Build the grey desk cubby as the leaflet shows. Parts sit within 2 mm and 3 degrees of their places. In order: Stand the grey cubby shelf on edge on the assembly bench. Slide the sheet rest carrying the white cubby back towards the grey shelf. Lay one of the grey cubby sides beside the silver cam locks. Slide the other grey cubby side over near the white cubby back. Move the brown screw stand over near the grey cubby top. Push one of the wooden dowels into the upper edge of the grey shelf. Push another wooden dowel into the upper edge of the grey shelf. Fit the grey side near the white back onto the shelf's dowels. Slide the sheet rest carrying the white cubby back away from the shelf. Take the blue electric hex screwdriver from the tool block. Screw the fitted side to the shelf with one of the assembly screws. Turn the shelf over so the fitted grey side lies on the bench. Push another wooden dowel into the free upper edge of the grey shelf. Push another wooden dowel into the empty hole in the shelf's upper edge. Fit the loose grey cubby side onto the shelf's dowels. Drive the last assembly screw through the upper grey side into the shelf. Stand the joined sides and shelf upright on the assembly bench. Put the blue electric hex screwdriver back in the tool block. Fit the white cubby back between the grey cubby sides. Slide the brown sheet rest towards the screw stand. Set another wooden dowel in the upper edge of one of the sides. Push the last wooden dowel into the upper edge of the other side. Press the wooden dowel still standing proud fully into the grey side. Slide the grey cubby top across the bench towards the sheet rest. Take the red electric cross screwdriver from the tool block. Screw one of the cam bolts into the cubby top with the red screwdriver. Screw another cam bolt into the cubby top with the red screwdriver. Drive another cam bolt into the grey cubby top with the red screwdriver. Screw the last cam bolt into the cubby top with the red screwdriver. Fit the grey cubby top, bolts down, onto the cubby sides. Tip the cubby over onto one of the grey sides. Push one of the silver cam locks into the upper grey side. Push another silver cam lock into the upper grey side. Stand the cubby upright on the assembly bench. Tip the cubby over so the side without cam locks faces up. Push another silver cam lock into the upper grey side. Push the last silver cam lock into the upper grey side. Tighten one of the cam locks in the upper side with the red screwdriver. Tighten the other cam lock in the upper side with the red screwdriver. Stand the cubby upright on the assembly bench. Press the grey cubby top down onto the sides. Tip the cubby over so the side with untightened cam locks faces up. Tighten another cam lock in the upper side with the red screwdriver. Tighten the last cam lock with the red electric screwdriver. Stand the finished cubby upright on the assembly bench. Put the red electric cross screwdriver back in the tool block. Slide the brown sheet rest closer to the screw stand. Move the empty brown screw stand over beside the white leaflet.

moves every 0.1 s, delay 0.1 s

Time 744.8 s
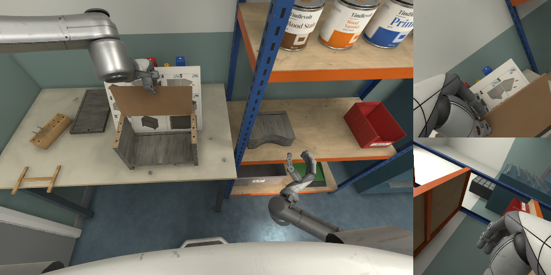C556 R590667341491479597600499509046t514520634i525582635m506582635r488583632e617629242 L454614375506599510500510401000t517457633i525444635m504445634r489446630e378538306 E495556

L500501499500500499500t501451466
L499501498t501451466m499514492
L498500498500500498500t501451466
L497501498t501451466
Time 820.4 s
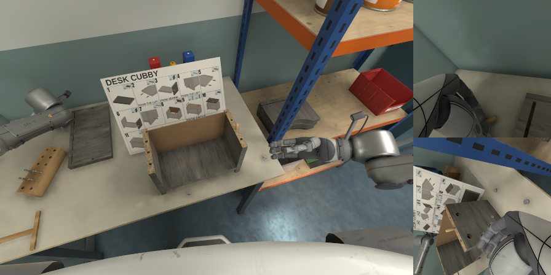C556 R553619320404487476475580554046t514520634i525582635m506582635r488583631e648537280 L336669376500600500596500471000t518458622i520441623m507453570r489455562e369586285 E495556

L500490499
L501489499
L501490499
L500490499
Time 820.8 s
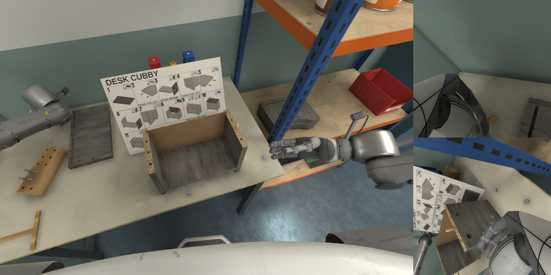C556 R553619320404487476475580554046t514520634i525582635m506582635r488583631e648537280 L337666376500600500596500471000t518458622i520441623m507453570r489455562e367584284 E495556

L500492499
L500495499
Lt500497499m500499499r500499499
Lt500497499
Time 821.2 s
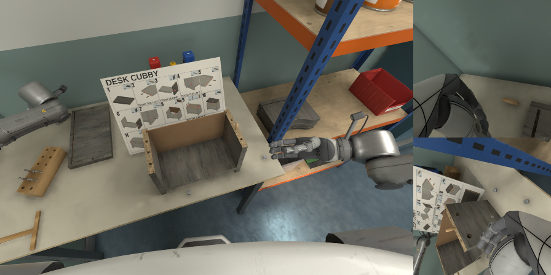C556 R553619320404487476475580554046t514520634i525582635m506582635r488583631e648537280 L336663376500600500596500471000t519456621i520443622m507453570r489455562e366583283 E495556

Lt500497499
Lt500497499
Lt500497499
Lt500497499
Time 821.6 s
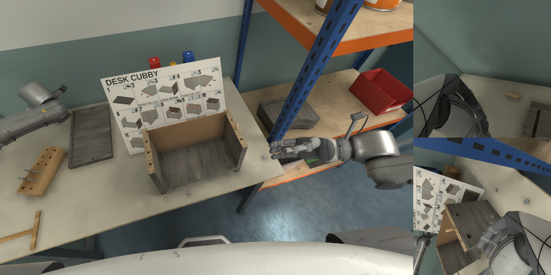C556 R553619320404487476475580554046t514520634i525582635m506582635r488583631e648537280 L336663376500600500596500471000t519456621i520443622m507452569r489454561e366583283 E495556

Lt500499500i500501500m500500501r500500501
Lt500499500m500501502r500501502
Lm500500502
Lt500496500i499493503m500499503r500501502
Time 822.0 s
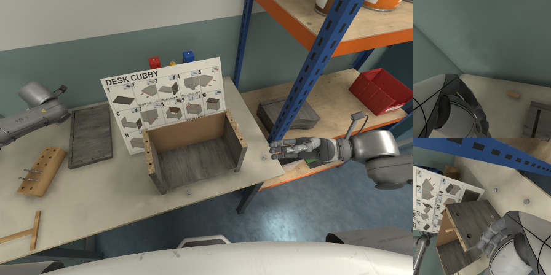C556 R553619320404487476475580554046t514520634i525582635m506582635r488583631e648537280 L336663376500600500596500471000t519456622i520443623m507452570r489455563e366583283 E495556

Lt503480500i498462509m499501526r500505511
Lt508457493i501428500m496468560r498490548
Lt510448482i506419482m496408553r494441564
Li509442473m498389517r492393535
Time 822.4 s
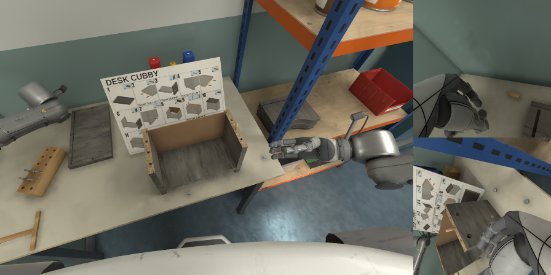C556 R553619320404487476475580554046t514520634i525582635m506582635r488583631e648537280 L336663376500600500596500471000t523428622i518388631m505442618r489457595e366583283 E495556

Li509473480m501420485r494398493
Li505494494r498451483
Lt500499499i503503504m501494495r500489491
Lt499503501i502509509m501540518r501519513
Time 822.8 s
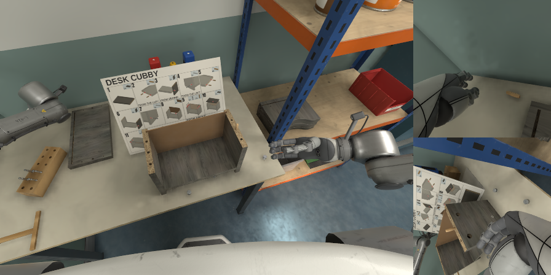C556 R553619320404487476475580554046t514520634i525582635m506582635r488583631e648537280 L336663376500600500596500471038t530399605i528348607m504342618r481350612e366583283 E495556

Lt499507499i502522517m501597504r504569516
Lt498512499i502525518m501609458r507604480
Lt498512498i502520512m501570437r507585444
Lt498510500r504538437
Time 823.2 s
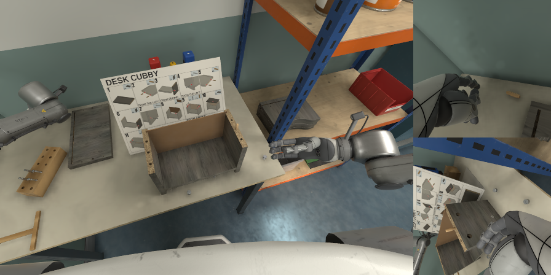C556 R553619320404487476475580554046t514520634i525582635m506582635r488583631e648537280 L336663376500600500596500471000t528407603i531371626m505451603r487443615e366583283 E495556

Lt499506499i500507503
Lr500499489
Lr500499497
L501495501499505499500m500500497
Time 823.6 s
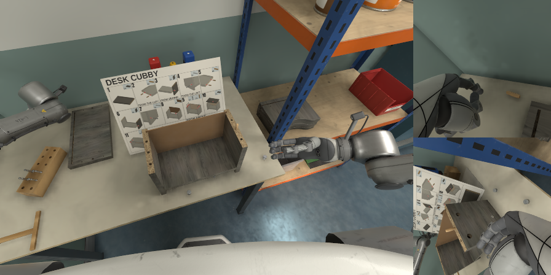C556 R553619320404487476475580554046t514520634i525582635m506582635r488583631e648537280 L336663376500600500596500471000t527414602i531381631m506457575r490460564e366583283 E495556

L501490503498511498500
L501489505498515496500
L501493505498517496500
L502495506497518496500m500500497
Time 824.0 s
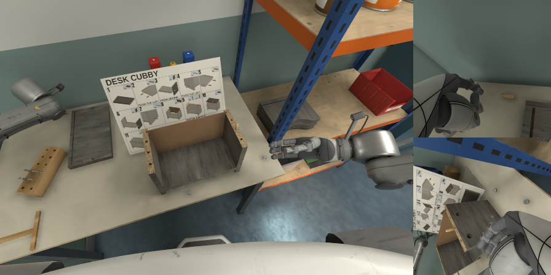C556 R553619320404486476475580554046t514520634i525582635m506582635r488583631e648537280 L337661378503600497590496456000t527415602i531381631m505457574r490459564e365580282 E495556

L502496506497519495500
L502495507497519495500
L502495507497518496500m501500497
L503495506497518496500
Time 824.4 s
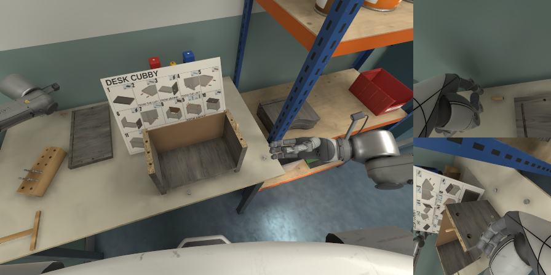C556 R553619320404487476475580554046t514520634i525582635m506582635r488583631e648537280 L338659380508599491575488434000t527415602i531381631m505457573r490459564e364578283 E495556

L503496505498517496500
L502496505498514496500
L502497503498511497500m500500497
L501498501
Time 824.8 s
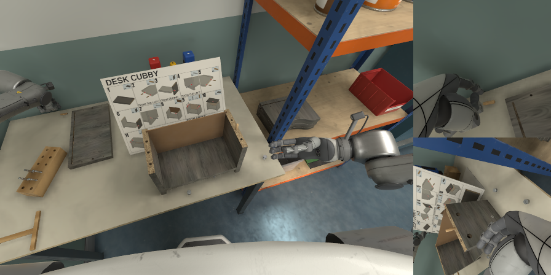C556 R553619320404487476475580554046t514520634i525582635m506582635r488583631e648537280 L339658383511598485557482420000t527415602i531381631m506457572r490459564e365576286 E495556

L501498500500502500500
hold
hold
hold
hold
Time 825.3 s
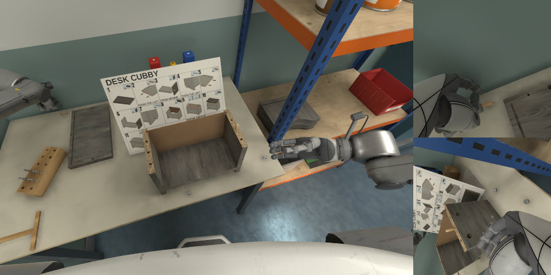C556 R553619320404487476475580554046t514520634i525582635m506582635r488583631e648537280 L339658383510598484554481418000t527415602i531381631m506456571r490459564e366576287 E495556

hold
L501500498
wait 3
L500505499
L499511499
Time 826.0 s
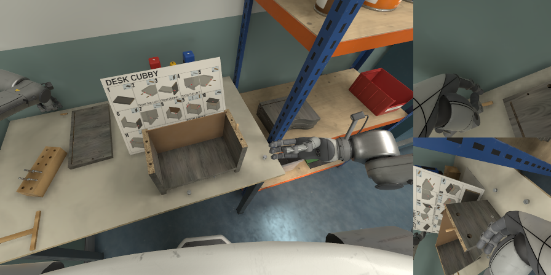C556 R553619320404487476475580554046t514520634i525582635m506582635r488583631e648537280 L339658383510598484555481418000t527415602i531381631m506456571r490459564e366576287 E495556

L500514498e508507508
L500512499
L501508499
L501505498
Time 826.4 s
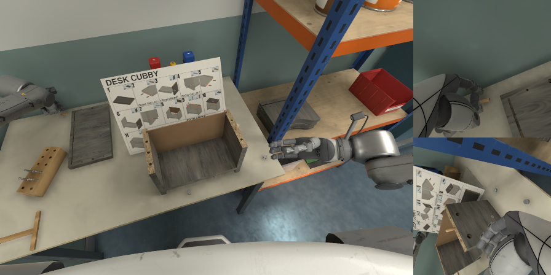C556 R553619320404487476475580554046t514520634i525582635m506582635r488583631e648538280 L339664383511598484554481418000t527415602i531381631m506456571r490459564e368578289 E495556

L500502496
L501500495
L501499494
L501499493
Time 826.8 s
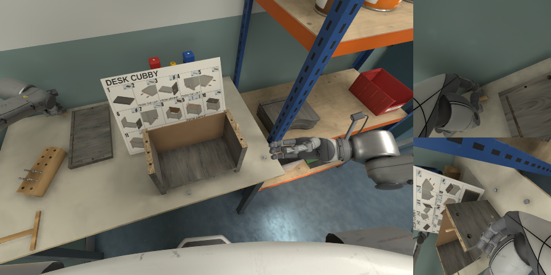C556 R553619320404487476475580554046t514520634i525582635m506582635r488583631e648538280 L339665382510598484555481418000t527415602i531381631m506456571r490459564e368579288 E495556

L502499491
L503499490
L502499490
L502499490
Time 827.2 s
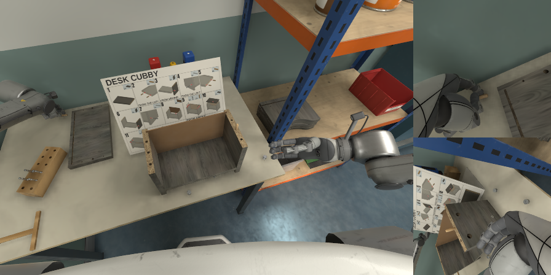C556 R553619320404487476475580554046t514520634i525582635m506582635r488583631e648538280 L340665379510598484555481418000t527415602i531381631m506456571r490459564e365578285 E495556

L502499489
L502498489
L502498490
L502499490
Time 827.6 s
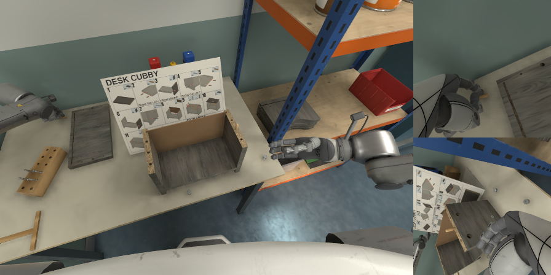C556 R553619320404487476475580554046t514520634i525582635m506582635r488583631e648538280 L341665375510598484555481418000t527415602i531381631m506456571r490459564e362577280 E495556

L502499490
L503499490
L502499491
L501499493
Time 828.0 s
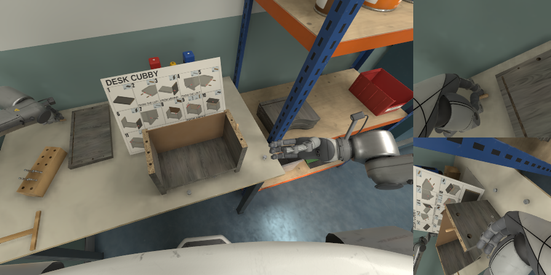C556 R553619320404487476475580554046t514520634i525582635m506582635r488583631e648538280 L341665371510598484555481418000t527415602i531381631m506456571r490459564e360577276 E495556

L501499494
hold
L501496498
L500491501
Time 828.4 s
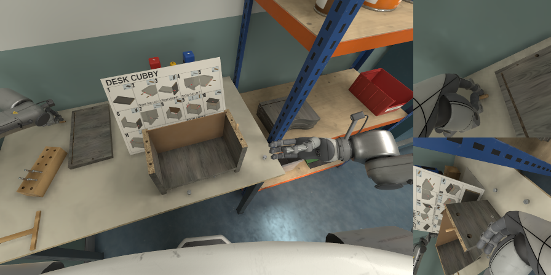C556 R553619320404487476475580554046t514520634i525582635m506582635r488583631e648538281 L342665370510598484555481418000t527415602i531381631m506456571r490459564e359576274 E495556

L500484502
L500480502
L500485500
hold
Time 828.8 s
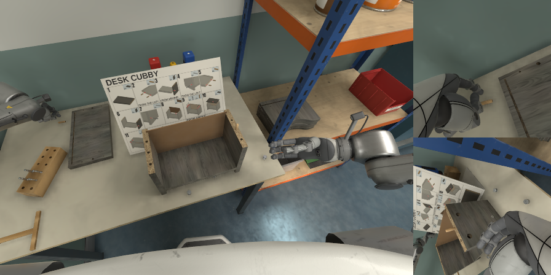C556 R553619320404487476475580554046t514520634i525582635m506582635r488583631e648538280 L341659371510598484555481418000t527415602i531381631m506456571r490459564e358573274 E495556

hold
L500499499
hold
Lt498507509i497501501m500500499
Lt493530526i493503502m501499502r500500501
Lt488557533i492507503m501499504r500499504
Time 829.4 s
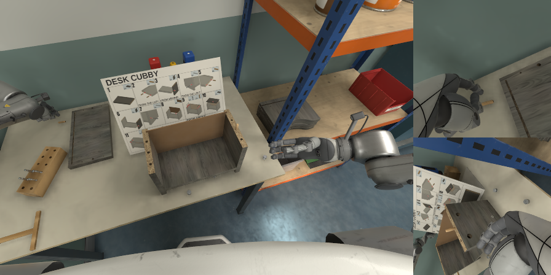C556 R553619320404487476475580554046t514520634i525582635m506582635r488583631e648538280 L341659371510598484555481418000t527416603i531381631m506456571r490459564e357573274 E495556

Lt485576524i490506503m501497507r500499505
Lt489561509m501499506r500499505
Lt494537499i494501500m500498505r500498504
Lt497520496m500499503
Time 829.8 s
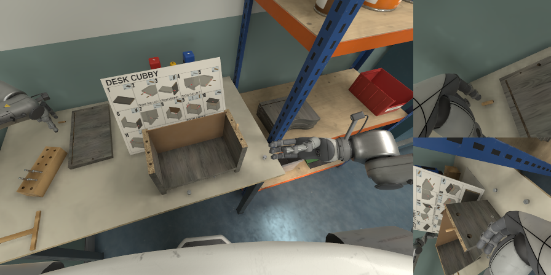C556 R553619320404487476475580554046t514520634i525582635m506582635r488583631e648538280 L341659371510598484555481418052t512489637i519387634m507454577r490458568e357573274 E495556

Lt498511497
Lt499507498
hold
hold
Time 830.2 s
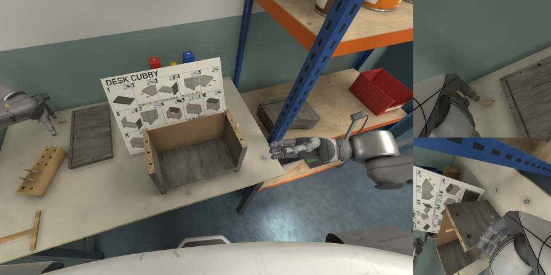C556 R553619320404487476475580554046t514520634i525582635m506582635r488583631e648538280 L341659371510598484555481418073t509510633i516388634m507453580r490456571e357573274 E495556

L499499502502503500500t501497501i500505502
L497499505503506501500t501493501i500510502
L495500507504507502500t502490501i500513501
L495500507504507502500t502490500i500512500
L496501507504508501500t502491500i500509498e503501506
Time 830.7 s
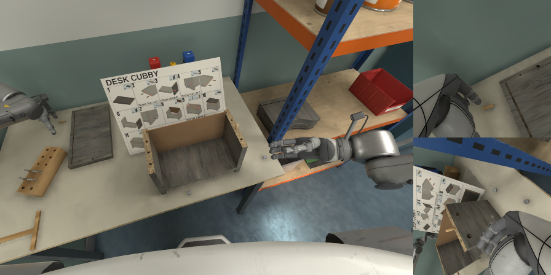C556 R553619320404487476475580554046t514520634i525582635m506582635r488583631e648538281 L340659373508599487549484414061t510503634i516398636m507453580r490456571e358573274 E495556

L496500507504508501500t502491497i500509495
L496500507504507502500t502490494i500509492
L496500506504507502500t503490491i500509490
L496500506504508502500t502490491i500509493
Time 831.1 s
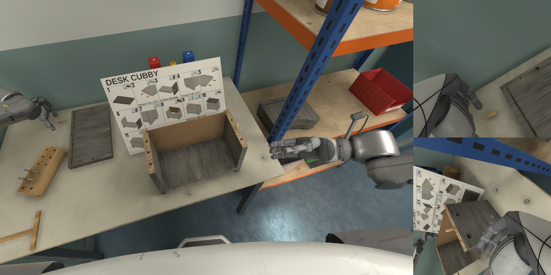C556 R553619320404487476475580554046t514520634i525582635m506582635r488583631e648537280 L338659376505599491540490409042t512490632i516411631m507453580r490456571e358573276 E495556

L495500507504508502500t502490494i501510496
L495500507504507501500t502491497i501510499
L496500506503507501500t501493499i501510500
L497500506503507501500i501505500
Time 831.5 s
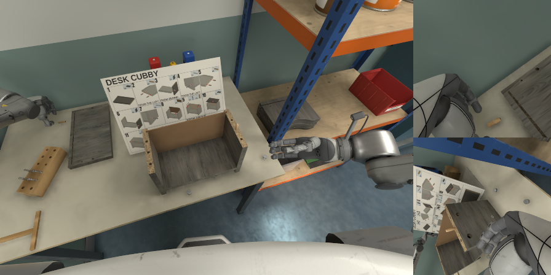C556 R553619320404487476475580554046t514520634i525582635m506582635r488583631e648537280 L336660380502600496530496405023t515478623i517424624m507453580r490456571e360575277 E495556

L497500506503507501500t501497500i501505500
L497499503503504501500t501496500
Lt501496500
Lt501495500
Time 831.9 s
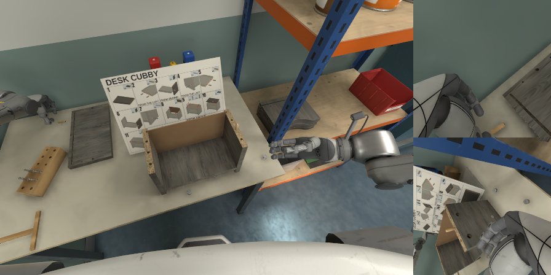C556 R553619320404487476475580554046t514520634i525582635m506582635r488583631e648537280 L334660382501600500521500402015t516473622i518431624m507453580r490456571e361575279 E495556

Lt500499500i500502500
Lt500496499i500504499m500500499r500500499
Lt500498500i499500500m500500501r500500501
Lr500500501
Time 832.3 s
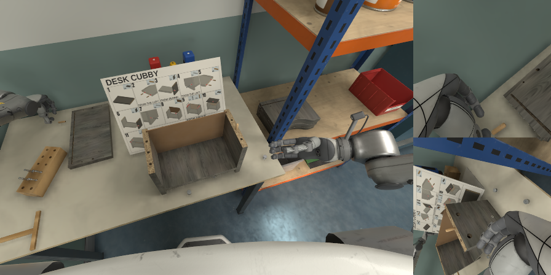C556 R553619320404487476475580554046t514520634i525582635m506582635r488583631e648537280 L334660382500600500521500402010t516469622i518433624m507453579r490456571e361575279 E495556

Li500498500
L501501499
L501510499500499500500
L502519499
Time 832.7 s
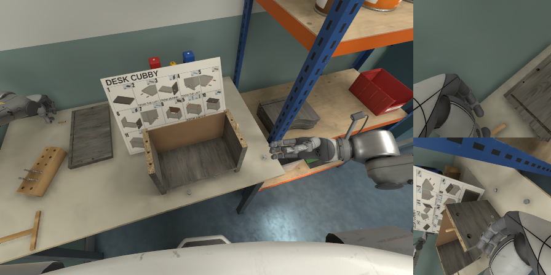C556 R553619320404487476475580554046t514520634i525582635m506582635r488583631e648537280 L334660382500600500521500402009t517467622i518432623m507453580r490456572e361576279 E495556

L502520499500499501500
L501514499500499501500
L501510498
L501507498
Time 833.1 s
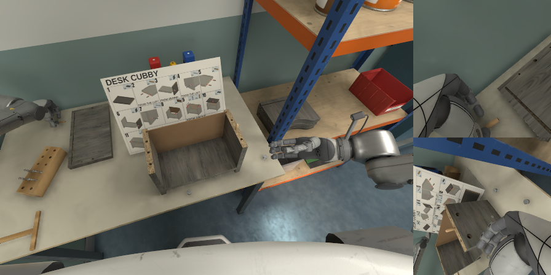C556 R553619320404487476475580554046t514520634i525582635m506582635r488583631e648537280 L334668382500600500523500403009t517467622i518432623m507453581r490456572e364580281 E495556

L500504499
hold
hold
hold
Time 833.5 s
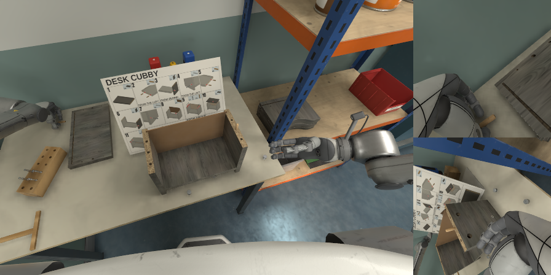C556 R553619320404487476475580554046t514520634i525582635m506582635r488583631e648537280 L334670382500600500523500403009t517467622i518432623m507453581r490456572e365582282 E495556

hold
hold
hold
L501498499
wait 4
L501500498
L501501498
L501501499
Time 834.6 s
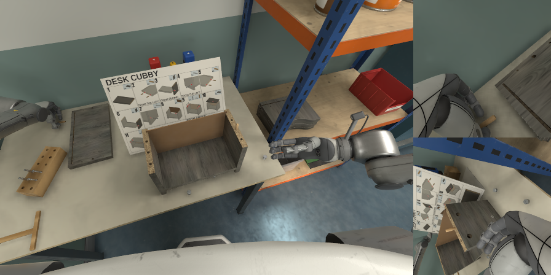C556 R553619320404487476475580554046t514520634i525582635m506582635r488583631e648537280 L334670383500600500523500403009t517467622i518432623m507453581r490456572e365582282 E495556

L501501499
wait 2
Li499499501
hold
Lt500499500
hold
Lt500497500i500502501
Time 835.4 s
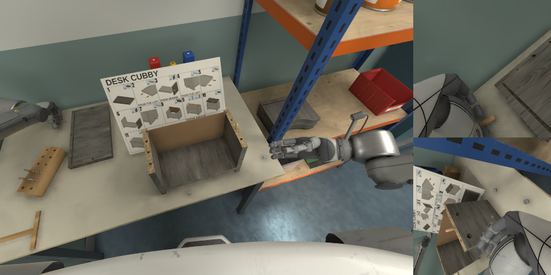C556 R553619320404487476475580554046t514520634i525582635m506582635r488583631e648538281 L334671383500600500523500403008t517467622i518432623m507453581r490456572e366583282 E495556

Lt501495500i501504501
Lt501495500
Lt501495500i501505500
Lt501495500i500505500
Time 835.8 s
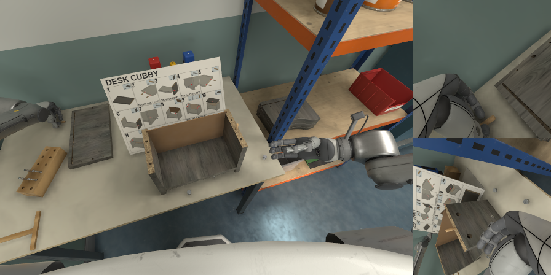C556 R553619320404486476475580554046t514520634i525582635m506582635r488583631e648537281 L334671383500600500523500403001t518462622i519436624m507453581r490456572e366583282 E495556

Lt501495500
Lt501495500i500504501
Lt500499500i500501500
Lt500497498i500503498m500500498r500500498
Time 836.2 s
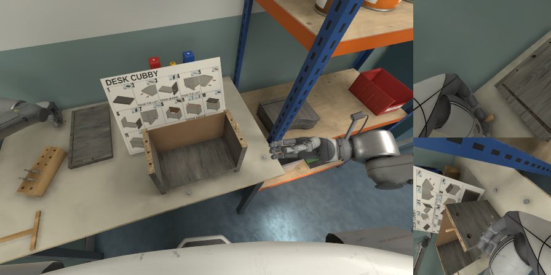C556 R553619320404486476475580554046t514520634i525582635m506582635r488583631e648537281 L334670383500600500523501403000t518458623i519439624m507453580r490456572e365583282 E495556

Lt500496497i501504497m500500496r500500497
Lt501495498i501505498r500500497
Lt500495499m500500496r500500497
Lt500495499m500500497r500500497
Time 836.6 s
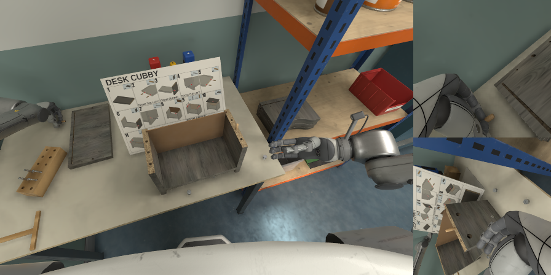C556 R553619320404487476475580554046t514520634i525582635m506582635r488583631e648537280 L334671383500600500523500403000t518458622i519440623m507453577r490456569e366583282 E495556

Lt500495499m500500497r500500497
Lm500500497r500500497
hold
Lt500496498m500500497r500499497
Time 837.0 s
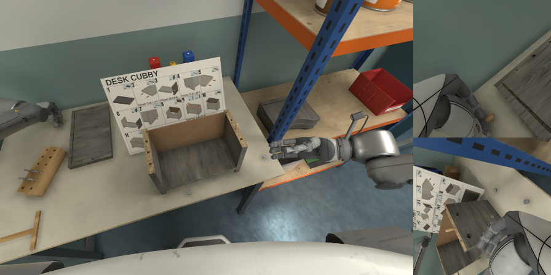C556 R553619320404486476475580554046t514520634i525582635m506582635r488583631e648537280 L334671383500600500523500403000t518457622i519440623m507453573r490456565e366583282 E495556

L500499498
hold
L501499496t500495499m500499499r499499499
L501499494
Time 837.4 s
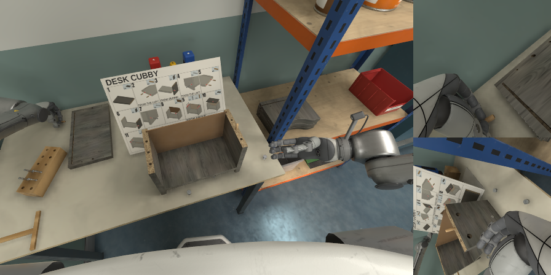C556 R553619320404487476475580554046t514520634i525582635m506582635r488583631e648537280 L334671383500600500523500403000t518457622i519440623m507453570r490455562e365582282 E495556

L501498491
L502498489
L502498487
L501498485
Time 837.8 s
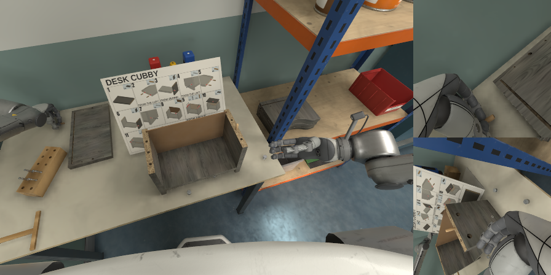C556 R553619320404487476475580554046t514520634i525582635m506582635r488583631e648537280 L335670379500600500523500403000t518457623i519440623m507452570r489454562e363582279 E495556

L502498484
L502497483
L502496484
L500495485
